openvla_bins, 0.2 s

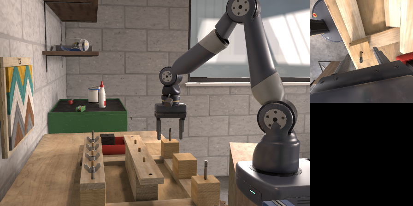R 56 123 1305, -1 99 13, -99 1 -17, 72. Base. Camera 403, 1 -99 -13

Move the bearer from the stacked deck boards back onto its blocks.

129 106 125 128 128 128 166 128 128 128
